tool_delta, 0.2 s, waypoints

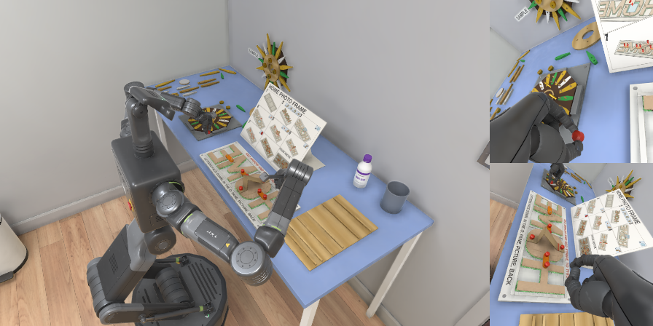R 139 863 824, 0 100 0, -9 0 100, 0, tips 33 78 94, 29 109 121, 5 40 64, -10 38 59, -22 38 55. L -190 977 1371, 0 100 1, -36 1 -93, 3, tips 15 -34 124, 17 -59 126, 6 -45 63, -10 -43 56, -22 -42 51. Base. Camera 1068, 0 66 75, 100 0 0

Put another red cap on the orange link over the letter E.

R499500500500500500500t501499500i500499500m500500500r500500500l500500500 L593551499500500510497t503485495i501515495m500499499r500500500l500500500 B500500500
